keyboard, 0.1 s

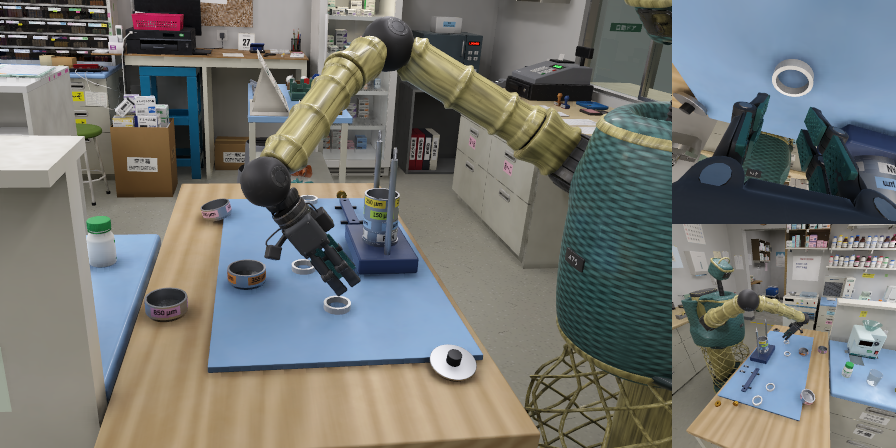R 31 499 994, 61 79 9, -13 -1 99, 46. Base. Camera 581, 2 37 93, 100 -4 0

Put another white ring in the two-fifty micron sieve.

-
